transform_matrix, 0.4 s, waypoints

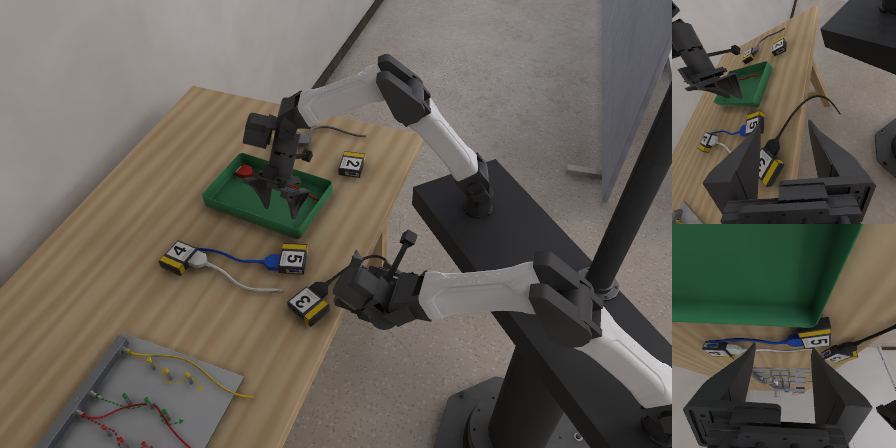R 498 -474 87, 44 36 -82, -60 80 2, 75. L 393 -194 154, -15 -83 -53, -79 43 -44, 64. Camera 724 499 1096, -24 -64 -73, -92 39 -4
right matrix: -0.665 -0.604 0.439 0.498 -0.488 0.797 0.356 -0.474 -0.565 0.022 -0.825 0.087; gripper: 0.075
left matrix: -0.592 -0.791 -0.154 0.393 -0.355 0.428 -0.831 -0.194 0.723 -0.437 -0.535 0.154; gripper: 0.064

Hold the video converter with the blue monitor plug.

right matrix: -0.423 -0.873 0.242 0.486 -0.749 0.487 0.450 -0.416 -0.510 0.009 -0.860 0.069
left matrix: -0.592 -0.791 -0.155 0.393 -0.356 0.429 -0.831 -0.194 0.723 -0.437 -0.535 0.154
